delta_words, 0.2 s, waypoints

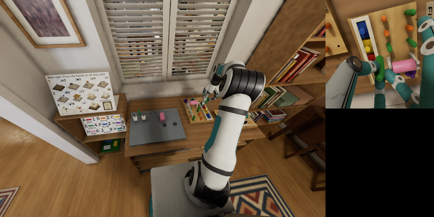R 374 600 644, 0 100 2, -52 -2 85, 10, tips 0 -14 145, 90 -29 145, 8 10 146, -7 10 146, -89 -29 145. Base. Head -8 48. Camera 809, 1 75 66, 100 -2 0

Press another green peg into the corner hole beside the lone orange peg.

R right 50 down 10 ccw 1 open 17t500536467i500500500m479472472r519470471l500500500 B500500500
